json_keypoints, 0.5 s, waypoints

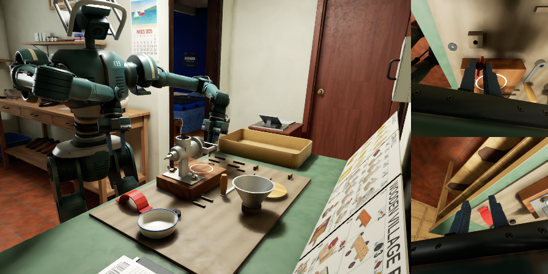R 259 -27 126, 34 -12 -93, 33 94 0, 33. L 398 314 97, 5 -29 -96, 100 -4 7, 14. Base. Camera 1147 -465 450, -68 68 -27, 70 71 3
{"right": {"points": [217.7, -13.1, 237.9, 249.9, -52.3, 126.0, 267.3, -2.3, 126.0]}, "left": {"points": [391.9, 348.7, 211.1, 415.7, 313.1, 97.7, 381.3, 314.5, 95.3]}, "base": [0.0, 0.0, 0.000]}

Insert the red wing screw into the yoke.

{"right": {"points": [217.7, -13.0, 237.9, 250.0, -52.4, 126.0, 267.3, -2.4, 126.0]}, "left": {"points": [397.1, 390.4, 199.7, 425.4, 301.6, 122.8, 400.2, 309.3, 110.2]}}
